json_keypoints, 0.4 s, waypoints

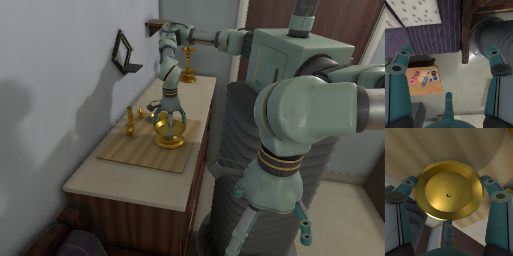R 395 -188 81, 0 0 -100, -15 -99 0, 129, tips 0 -74 148, 64 36 148, -61 34 149. L 358 446 253, 0 0 -100, 0 -100 0, 142, tips 0 82 147, 71 -41 147, -71 -41 147. Base. Camera 557 666 624, -25 -81 -53, -96 27 5
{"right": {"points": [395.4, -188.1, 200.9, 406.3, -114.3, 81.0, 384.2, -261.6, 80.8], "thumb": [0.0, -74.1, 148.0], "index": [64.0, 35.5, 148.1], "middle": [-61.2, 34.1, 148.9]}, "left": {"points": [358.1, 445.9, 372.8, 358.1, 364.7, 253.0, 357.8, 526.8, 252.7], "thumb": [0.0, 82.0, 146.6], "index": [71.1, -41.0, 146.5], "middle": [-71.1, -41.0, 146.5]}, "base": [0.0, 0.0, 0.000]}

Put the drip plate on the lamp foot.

{"right": {"points": [393.2, -185.4, 200.9, 403.0, -119.0, 81.1, 383.3, -251.4, 80.8], "thumb": [2.0, -44.0, 151.0], "index": [26.1, 9.8, 149.0], "middle": [-31.9, 16.5, 150.9]}, "left": {"points": [358.0, 445.5, 372.9, 358.1, 364.3, 253.0, 357.8, 526.4, 252.8]}, "base": [0.0, -0.1, 0.000]}
